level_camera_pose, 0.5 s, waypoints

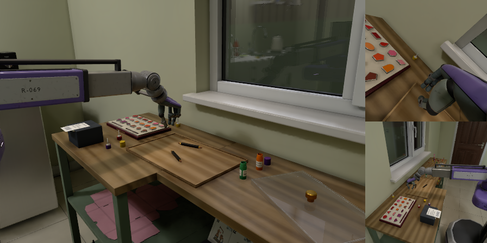R -71 354 1137, 0 100 2, 63 -1 77, 18, tips 15 30 121, 24 63 122, 6 64 122, -8 31 78, -18 32 70. Base. Camera 429, -1 29 96, 100 3 0
R482589534500600502563499577018t500500500i500500500m500500500r500500500l500500500 B500500500

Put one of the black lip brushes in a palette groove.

R500591513500600500556500583013t500503499m500499500r500499497l501499497
